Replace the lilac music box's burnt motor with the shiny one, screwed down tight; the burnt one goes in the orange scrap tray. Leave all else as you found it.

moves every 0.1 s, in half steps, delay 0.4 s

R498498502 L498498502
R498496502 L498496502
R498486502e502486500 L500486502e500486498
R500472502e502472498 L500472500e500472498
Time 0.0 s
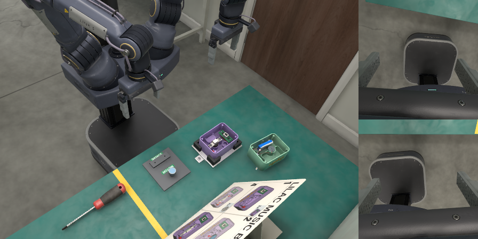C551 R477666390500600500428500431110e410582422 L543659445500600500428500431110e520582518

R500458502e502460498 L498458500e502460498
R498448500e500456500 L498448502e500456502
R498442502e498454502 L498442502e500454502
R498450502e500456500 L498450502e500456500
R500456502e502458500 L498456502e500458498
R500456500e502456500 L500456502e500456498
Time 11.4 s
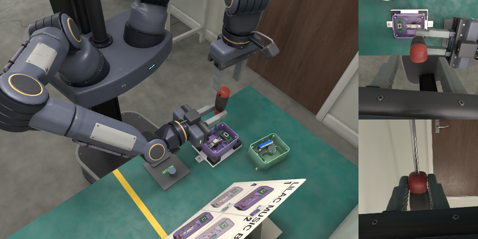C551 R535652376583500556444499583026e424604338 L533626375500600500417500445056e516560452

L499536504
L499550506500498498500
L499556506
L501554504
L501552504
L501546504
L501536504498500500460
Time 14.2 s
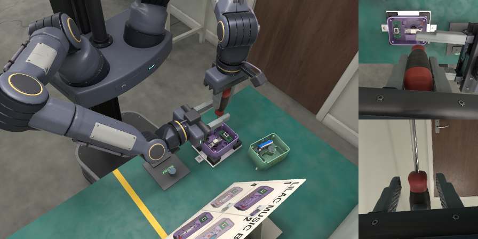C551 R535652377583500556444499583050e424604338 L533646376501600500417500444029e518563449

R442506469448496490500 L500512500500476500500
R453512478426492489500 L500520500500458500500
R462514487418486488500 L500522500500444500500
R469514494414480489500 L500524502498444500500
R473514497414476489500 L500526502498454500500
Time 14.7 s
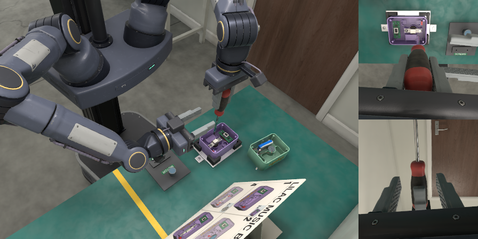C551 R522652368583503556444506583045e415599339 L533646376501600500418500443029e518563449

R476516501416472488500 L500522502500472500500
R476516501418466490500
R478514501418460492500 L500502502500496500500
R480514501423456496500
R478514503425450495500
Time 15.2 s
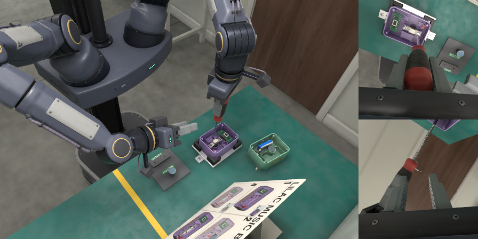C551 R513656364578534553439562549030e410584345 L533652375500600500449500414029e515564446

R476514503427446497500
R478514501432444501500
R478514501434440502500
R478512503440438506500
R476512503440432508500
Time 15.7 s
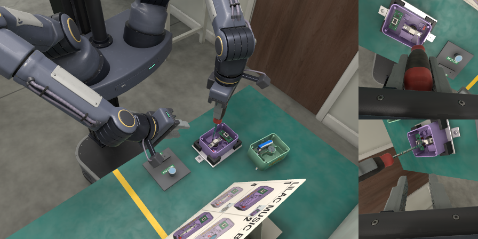C551 R507660364563564543440576474030e412572353 L533654375500600500454500411029e515565445

R476512503445430511500
R476512501449428512500
R474512501454424516500
R472510502458424519500
R470510500465424523500
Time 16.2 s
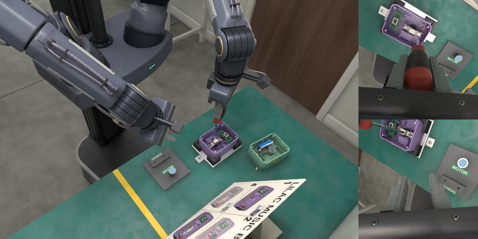C551 R501664364541587528472542414030e418563361 L533654375500600500454500411029e515565445

R468510500471428524500e526502501
R469510498476438521500
R474508499484454516500
R482504500491472511500 L498498502
R490502503
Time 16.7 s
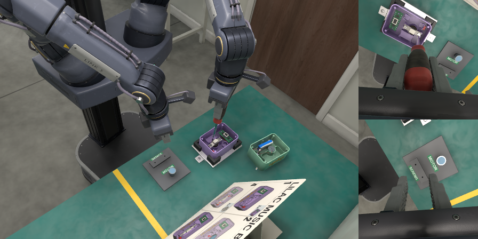C551 R495667363514598510532505406030e426560366 L533654375500600500454500411029e515565445

R496500502
hold
hold
L498506502500528500500
L498514502498554502500
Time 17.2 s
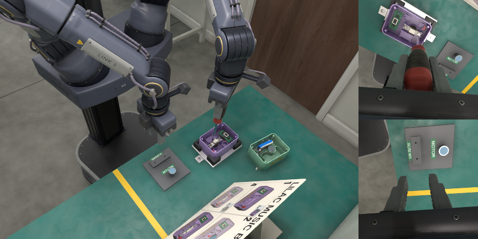C551 R489669363500600501564501423030e429560366 L533654375500600500454500411029e515565445

L496524502500570502500
L496526502500564500500
L496524502
L498516502498500500500
L500508502500446500500
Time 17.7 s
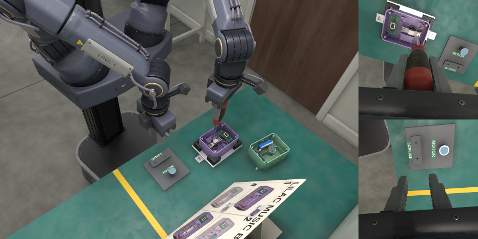C551 R489669363500600501563501423030e429560366 L533656375499600500434499425029e517566445

L501506504500400500500
L501506504500376500500
L501506504500370500500
L501504504500368500500
L499504504500372500500
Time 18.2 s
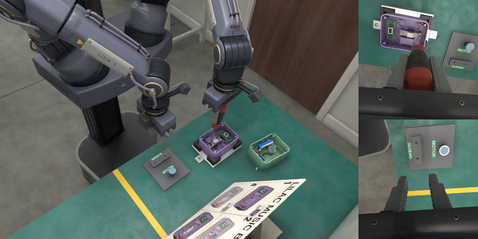C551 R489669363500600501563501423030e429560366 L533660375500600500434500425029e518567444

L499504504500372500500
L499504504502372500500
L499504504502370500500
L499504504502368498500
L497504504502370498500
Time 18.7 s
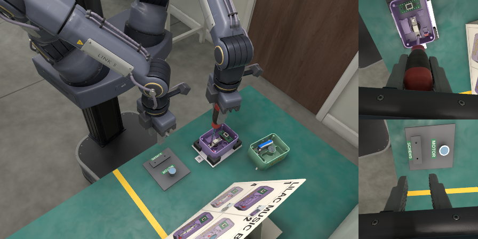C551 R489669363500600501563501423030e429560366 L533660375499600500539500408029e510565441

L497504504500376498500
L499504504500422498500
L500504502500464500500
hold
hold
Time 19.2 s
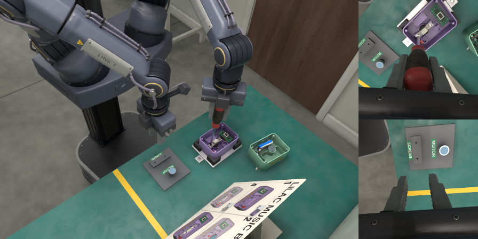C551 R489669363500600501563501423030e429560366 L533660375499600500600501495029e500566437

L497494504500508498500
L496486502500522498500
L496484502500562498500e522492515
L498490502500600500500e538494517
L502494504500622500500
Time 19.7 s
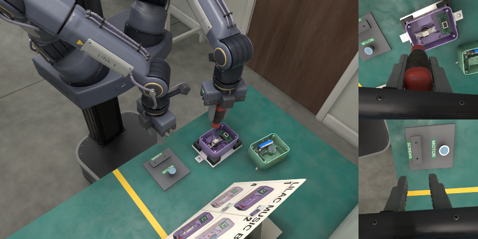C551 R489669363500600501563501423030e429560366 L533660375499600500598501519029e497566435

L502496502500626500500
L502498502500628500500
L500498500498626502500
L502498500500628502500
L500498500500624500500
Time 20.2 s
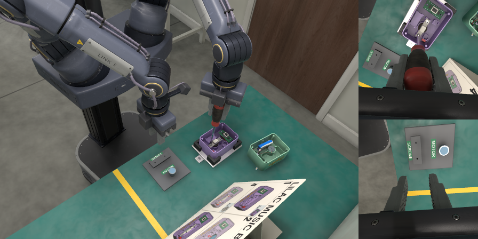C551 R489669363500600501563501423030e429560366 L532658375500600500592500460029e502564439

L500498500498628500500
L498498502498630500500
L500498502500626500500
L498498500500626498500
L496500501500626500500
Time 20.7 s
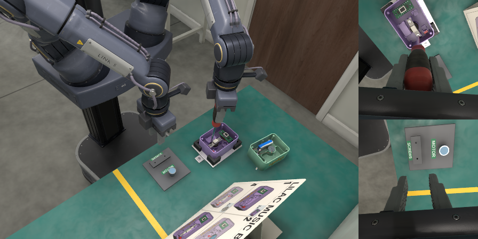C551 R489669363500600501563501423030e429560366 L533658375500600500504500400029e511565442

L496500501500626500500
L498500502500628500500
L498498502498628500500
L496498502498630500500
L496498502500626500500
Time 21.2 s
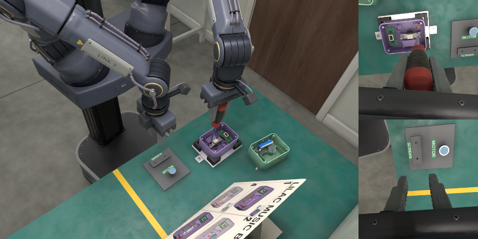C551 R489669363500600501563501423030e429560366 L533658375500600500412500453029e520567445

L497498504500628500500
L499498504500628500500
L499500504498626500500
L499500504498626500500
L499498504498624500500
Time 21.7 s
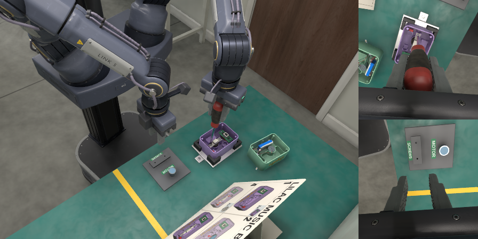C551 R489669363500600501563501423030e429560366 L532658375500600500427500569029e527571448

L499498504500628498500
L499498504500628498500e529526506
L499498504500628500500
L503498506500626500500
L501502504500618500500
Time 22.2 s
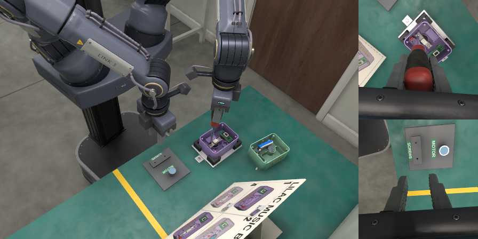C551 R489669363500600501563501423030e429560366 L532658375499600500529500596029e534575450

L501508504498574500500
L498514502500516500500
L498512502500448500500
L496506501500400502500
L496504501500376502500
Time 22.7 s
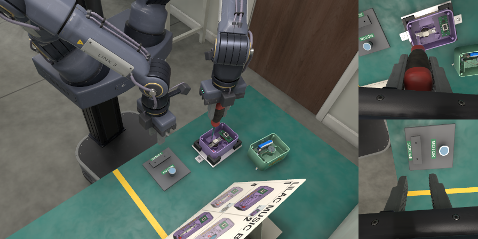C551 R489669363500600501563501423030e429560366 L532658376500600500596500528029e540581451

L496504501500370502500
L496504501500370500500
L498504498500370500500e479488491
L498504498500370502500
L500504500500372502500
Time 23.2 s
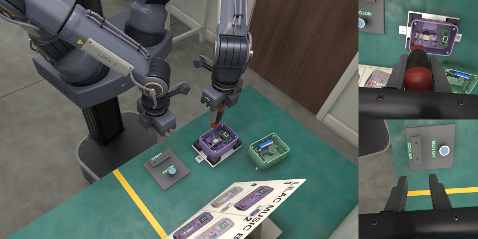C551 R489669363500600501563501423030e429560366 L532660375500600500567500574029e538579451

L498504500500370500500
L498504500500372500500
L500504500500368500500
L500504500500370500500
L500504502500370500500
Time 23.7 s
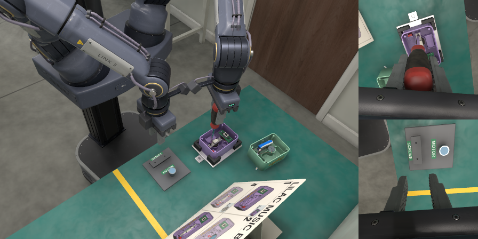C551 R489669363500600501563501423030e429560366 L532660375500600500462500593029e532575449

L500504502500368500500
L502504502498370500500
L500504502500368500500
L501504504500372500500
L501504504500370500500
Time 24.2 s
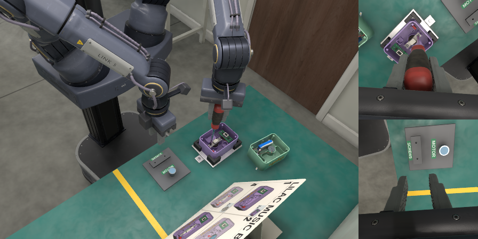C551 R489669363500600501563501423030e429560366 L532660374500600500400500506029e524570446

L501504504500368500500
L499504504500370500500
L499504504500370500500
L499504504500370500500
L497504504500370500500
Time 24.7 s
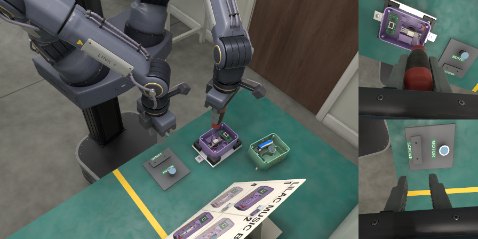C551 R489669363500600501563501423030e429560366 L533660375499600500443500418029e516567443

L497504504500372500500e468498484
L497504504500370500500
L497504504500368500500
L496504502500370500500
L496504502502378500500
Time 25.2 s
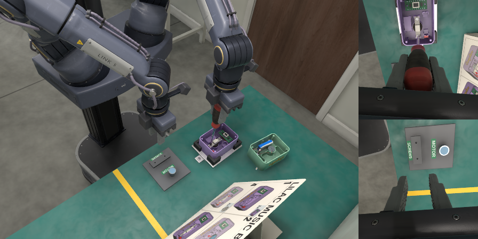C551 R489669363500600501563501423030e429560366 L533660375500600500558500419029e507565440

L496504502500420500500
L496504502500466500500
hold
hold
L498494502500508500500
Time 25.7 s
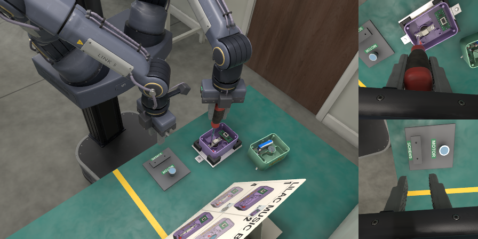C551 R489669363500600501563501423030e429560366 L532660375500600500599500513029e498565436

L501486504500522500500
L501484504500560502500
L502490504500600500500
L502496502498624500500
L502496502498626500500
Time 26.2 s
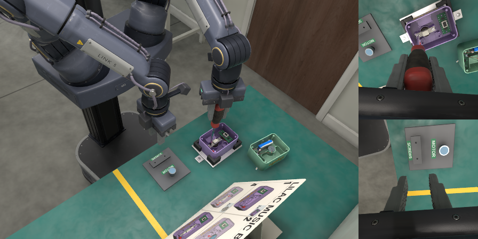C551 R489669363500600501563501423030e429560366 L532659375500600500599500516029e496565436

L500498502500626500500
L500498500500626500500
L500498500500628500500
L502498500500628500500
L500498500500626500500
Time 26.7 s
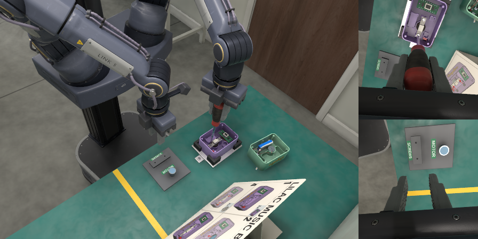C551 R489669363500600501563501423030e429560366 L533658375500600500573500431029e503564440

L498498500498624500500
L498498500498624500500
L498498500500626500500
L498498500500626500500
L498500502500626500500
